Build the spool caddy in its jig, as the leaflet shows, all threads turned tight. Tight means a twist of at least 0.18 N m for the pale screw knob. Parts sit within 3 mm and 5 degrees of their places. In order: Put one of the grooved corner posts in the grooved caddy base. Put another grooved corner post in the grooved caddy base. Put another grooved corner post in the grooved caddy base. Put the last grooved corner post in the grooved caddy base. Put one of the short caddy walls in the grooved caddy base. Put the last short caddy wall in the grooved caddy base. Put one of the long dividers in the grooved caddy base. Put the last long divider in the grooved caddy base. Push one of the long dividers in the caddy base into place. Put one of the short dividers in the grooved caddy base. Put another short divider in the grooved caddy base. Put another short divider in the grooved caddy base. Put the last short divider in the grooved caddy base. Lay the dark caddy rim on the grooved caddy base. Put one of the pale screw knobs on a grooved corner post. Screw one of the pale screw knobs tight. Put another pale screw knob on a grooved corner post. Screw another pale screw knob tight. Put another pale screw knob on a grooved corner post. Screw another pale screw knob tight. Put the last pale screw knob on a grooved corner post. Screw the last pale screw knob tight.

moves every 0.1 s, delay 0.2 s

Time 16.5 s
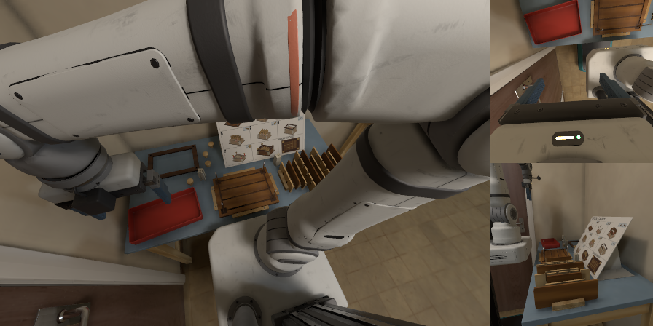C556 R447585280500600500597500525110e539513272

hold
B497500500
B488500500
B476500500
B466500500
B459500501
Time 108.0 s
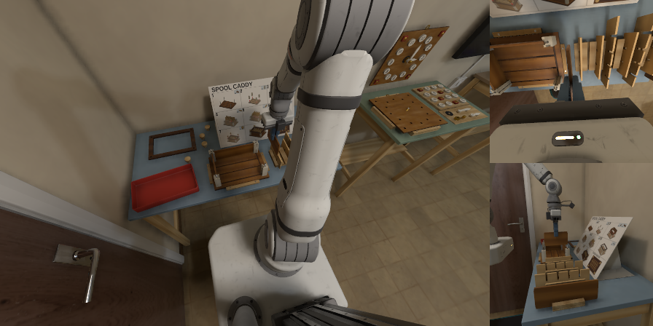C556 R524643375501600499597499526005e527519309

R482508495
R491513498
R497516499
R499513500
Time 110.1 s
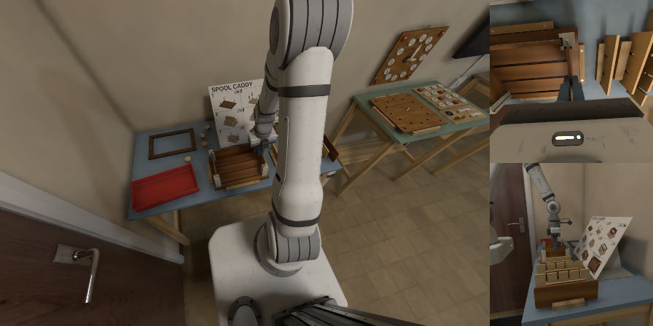C556 R518668373500600499597500526005e522529327

R500506500
R500504500
R500503500
hold
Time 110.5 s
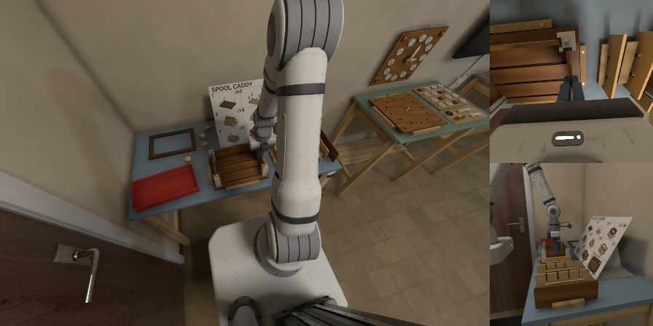C556 R518671373500600499597500526005e522530330

hold
hold
R500500500500500500513
hold
hold
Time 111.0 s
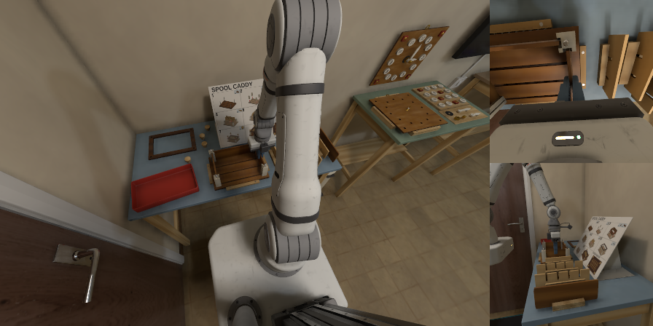C556 R518671373500600499597500526005e522530330

hold
hold
hold
R500491499
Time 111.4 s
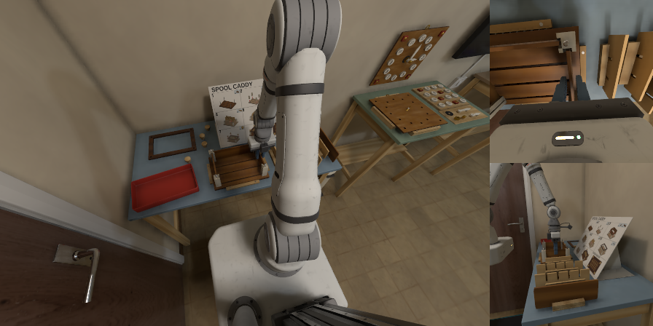C556 R518671373500600499597500526018e522530330

R500482500
R500473500
R501472500
R507477502
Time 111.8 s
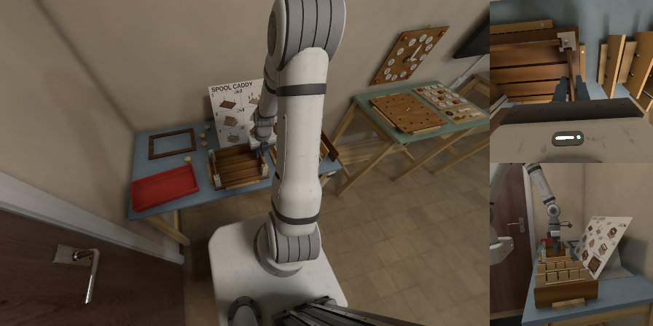C556 R518665373500600499597500526018e523527325

R514484503
R525492506
R534496508
R544498511
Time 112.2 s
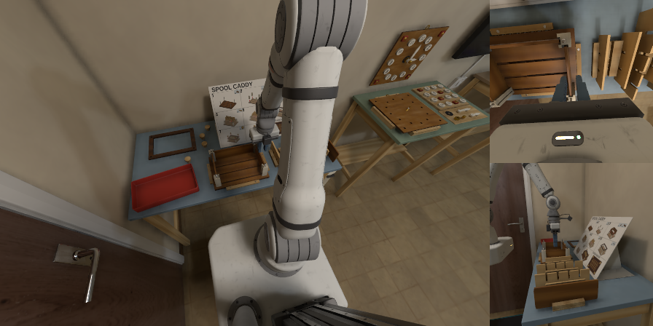C556 R521658374500600499597500526018e526524320

R551498512
R554498513
R554498513
R554498513
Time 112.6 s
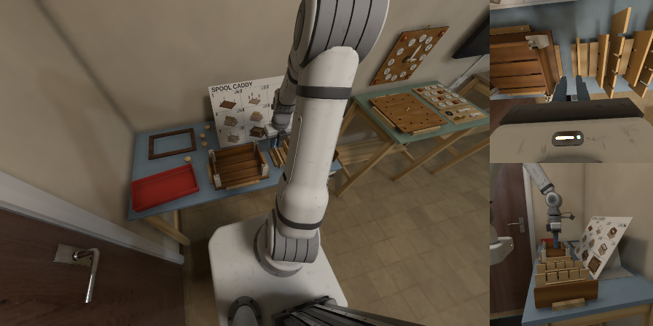C556 R539657378500600499597501526018e535526322

R554498512
R554498513
R553498513500501500500
R553498513
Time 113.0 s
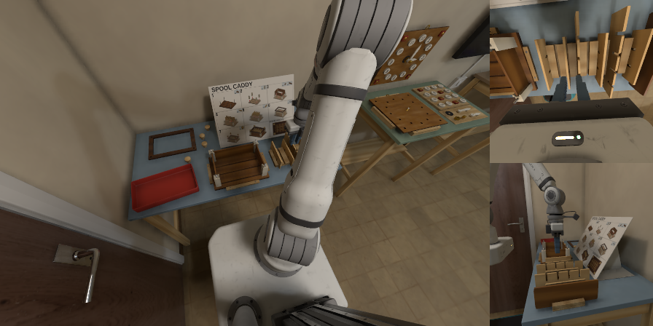C556 R564657384500600499597501526018e545529325

R554497512
R554498512
R553498513
R546498512
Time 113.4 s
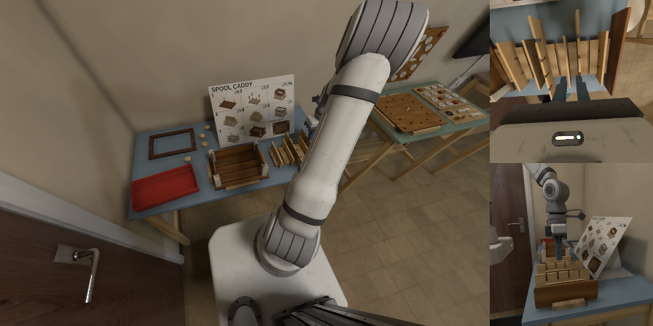C556 R585656389499600499597501525018e556534328

R539499509
R528503506
R519509504
R509514503
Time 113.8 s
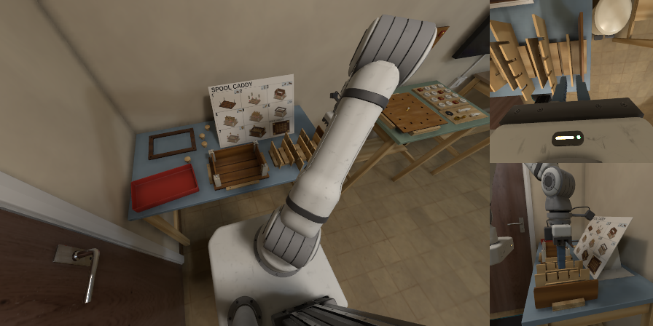C556 R602656393499600499597501525018e564540331

R503516501
R500512500
R500508500
hold
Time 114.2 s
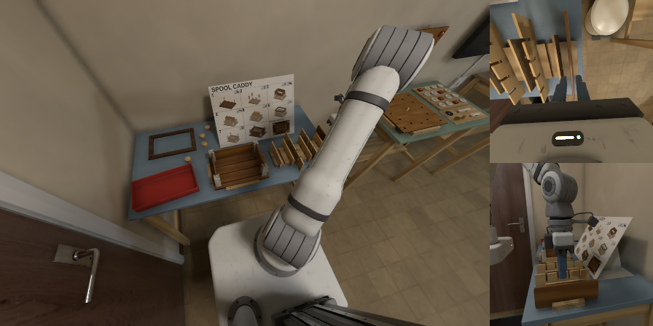C556 R604661394499600499597501525018e567543334

hold
hold
R499505500
R499512501
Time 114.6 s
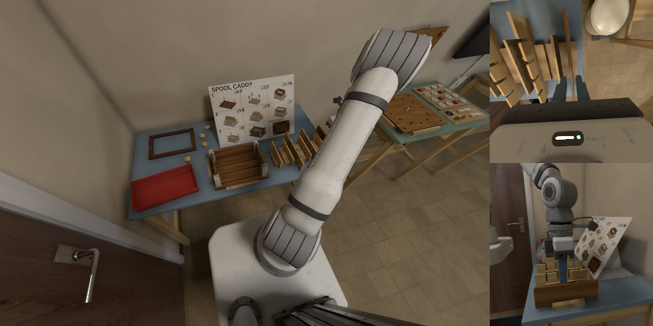C556 R604662394500600499597501525018e567544334

R499518501
R500520501
R500518499
R500514499
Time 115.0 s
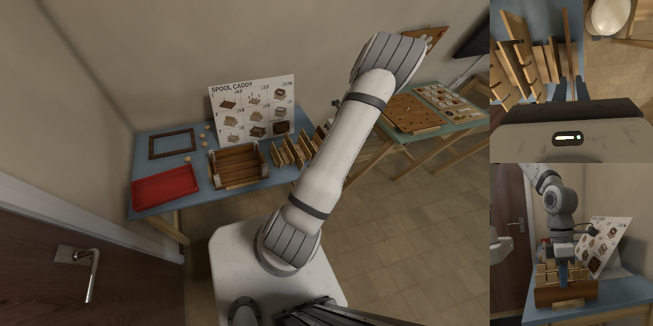C556 R604668394499600499597501525018e568547337

R500508500
hold
hold
R500499500500500500483
